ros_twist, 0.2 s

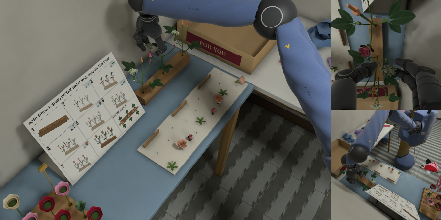R 398 -1114 192, -8 -13 -99, 48 -87 7, 43, tips 0 -33 177, 15 32 178, -15 32 178. Base. Camera 730 -60 1183, -22 -58 -78, -94 35 0

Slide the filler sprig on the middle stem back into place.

twist: {linear: {x: 0.006, y: -0.003, z: 0.002}, angular: {x: 0.00, y: 0.00, z: 0.00}}
gripper: {position: 0.033}
thumb: {thumb_x: 0.000, thumb_y: 0.030, thumb_z: 0.000}
index: {index_x: 0.000, index_y: -0.026, index_z: -0.002}
middle: {middle_x: 0.000, middle_y: -0.023, middle_z: -0.002}
cmd_vel: {linear: {x: 0.000, y: 0.000}, angular: {z: 0.00}}
